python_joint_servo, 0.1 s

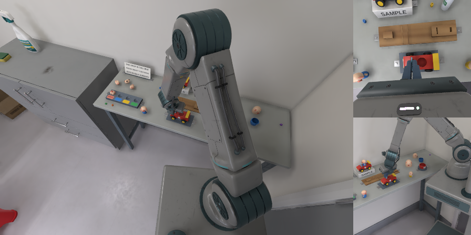R joints -28 41 5 122 90 -21 133, 504 200 81, 40 -11 -91, -26 -97 0, 3. Torso joints 591. Base. Camera -6 156 789, 54 4 -84, 8 -100 0
arm.servo_j([-0.489, 0.709, 0.089, 2.123, 1.579, -0.365, 2.313])
arm.gripper.move(0.003)
torso.move(0.591)
base.move(0.000, 0.000, 0.000)

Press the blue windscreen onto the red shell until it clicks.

arm.servo_j([-0.489, 0.710, 0.090, 2.123, 1.577, -0.365, 2.316])
arm.gripper.move(0.000)
